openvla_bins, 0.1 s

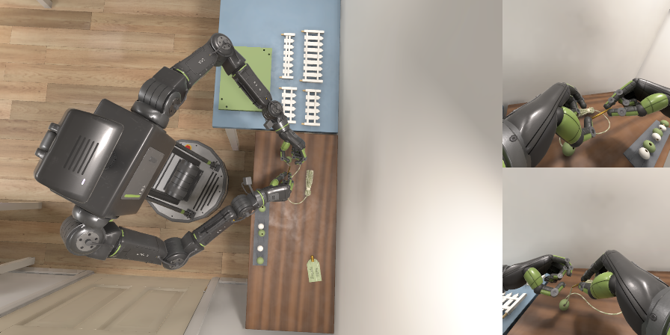R 138 29 1143, 39 -58 71, 92 18 -36, 0, tips 16 39 125, 17 55 126, 6 44 67, -10 41 60, -22 40 55. L 161 -14 1170, -6 90 42, -93 -21 31, 9, tips 18 -30 107, 18 -64 108, 6 -43 74, -10 -40 66, -22 -39 60. Base. Camera 1263, 0 -11 -99

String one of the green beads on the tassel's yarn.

128 128 128 128 128 128 0 128 128 128 128 128 128 128 128 128 128 128 128 128 128 128 127 130 129 124 124 127 24 128 128 128 128 128 128 128 128 128 128 128 128 128 128 128 128 128 128
